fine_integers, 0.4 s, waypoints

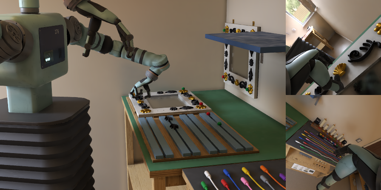R 398 -394 394, 0 0 -100, 100 0 0, 81, tips 13 -10 103, 18 89 104, 3 90 105. L 265 510 44, -1 -1 -100, 93 37 -1, 23, tips 13 -15 90, 14 -64 91, 5 -38 53. Base. Camera 638 -1148 495, -21 95 -24, 98 21 -3
39788,-39358,39437,22233,22191,47,8060,1261,-1033,10330,1783,8897,10428,339,8962,10529,26453,50993,4404,-17543,-26000,148,2282,1304,-1523,9028,1356,-6374,9095,535,-3755,5287,0,0,0

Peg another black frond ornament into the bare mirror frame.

39790,-39388,39445,22223,22195,19,8060,1258,-1031,10331,1784,8896,10429,337,8961,10529,31413,43224,6358,-7890,-30372,158,2305,1291,-1423,9028,1308,-6351,9112,536,-3650,6119,-16,-71,-10
